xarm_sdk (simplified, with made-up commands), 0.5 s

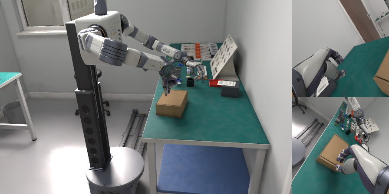R 441 -127 170, 0 0 -100, 9 100 0, 10, tips 15 34 125, 23 59 125, 7 59 125, -10 40 66, -21 39 60. L 606 145 151, 41 -40 -82, -64 52 -57, 26, tips 15 -27 124, 24 -67 126, 6 -68 125, -10 -40 66, -22 -39 60. Base. Camera 665 -1367 764, -24 86 -44, 97 24 -6
right.set_servo_cartesian([440.9, -126.5, 169.8, 179.8, 0.1, 175.1])
right.set_gripper_position(90)
right.move_thumb(15.1, 34.2, 124.8)
right.move_index(23.4, 59.3, 125.3)
right.move_middle(6.6, 59.4, 125.2)
right.move_ring(-9.8, 40.3, 65.9)
right.move_little(-20.8, 38.8, 59.8)
left.set_servo_cartesian([606.2, 144.7, 150.7, -145.3, -2.5, -131.0])
left.set_gripper_position(228)
left.move_thumb(14.8, -26.7, 124.5)
left.move_index(23.8, -67.3, 125.5)
left.move_middle(6.2, -67.6, 125.1)
left.move_ring(-9.8, -40.3, 66.2)
left.move_little(-21.5, -39.0, 59.9)
base.move(0.0, 0.0, 0.0)

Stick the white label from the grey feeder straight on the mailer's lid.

right.set_servo_cartesian([440.8, -126.5, 169.9, 179.8, 0.1, 175.1])
right.set_gripper_position(85)
right.move_thumb(15.2, 34.3, 124.8)
right.move_index(24.0, 59.3, 125.9)
right.move_middle(6.6, 58.6, 125.1)
right.move_ring(-10.7, 40.4, 66.2)
right.move_little(-21.2, 38.8, 59.9)
left.set_servo_cartesian([614.8, 208.6, 141.6, -136.3, -3.7, -111.7])
left.move_thumb(14.9, -26.5, 124.9)
left.move_index(23.9, -67.5, 125.6)
left.move_middle(6.7, -67.0, 125.8)
left.move_little(-21.3, -39.0, 60.0)
